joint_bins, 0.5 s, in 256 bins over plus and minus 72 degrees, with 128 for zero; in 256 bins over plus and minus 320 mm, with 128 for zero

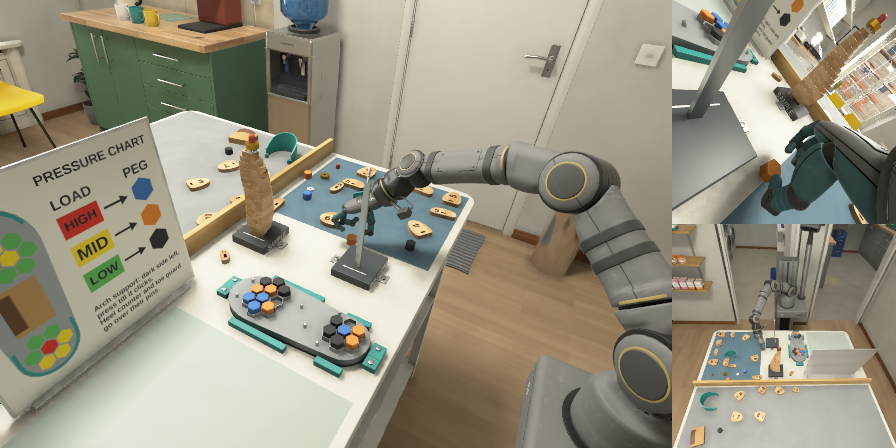R joints 46 53 26 67 20 38 -68, 606 -216 28, 7 2 -100, 94 34 7, 21, tips 13 16 90, 14 63 91, 5 37 62. Torso joints 514. Base. Camera 304 491 596, 36 -73 -58, -87 -48 7

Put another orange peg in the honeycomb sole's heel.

128 130 128 128 128 126 127 39 128 130 128 128 125 128 128 128 128 128 128 128 128
